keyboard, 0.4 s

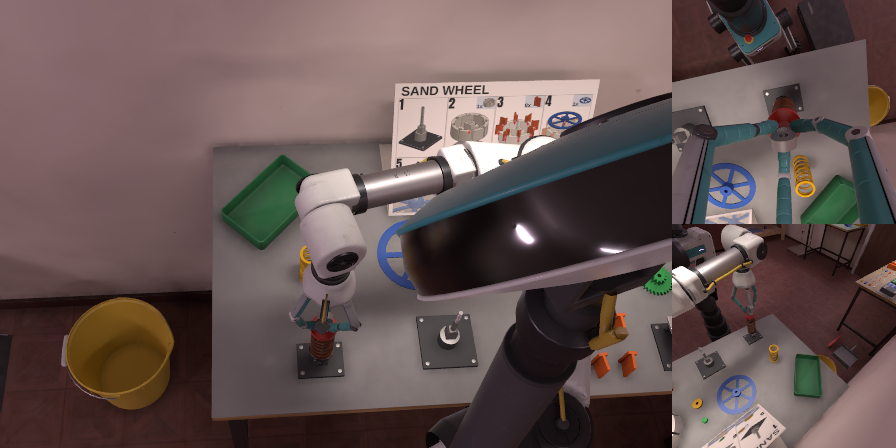R 49 1217 506, 0 100 0, -79 0 61, 16, tips 0 -14 199, 12 7 199, -13 8 199. Base. Camera 1415, 5 87 50, 100 -6 0

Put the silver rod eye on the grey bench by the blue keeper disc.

> r3 q25 x15 index -1 1 -1
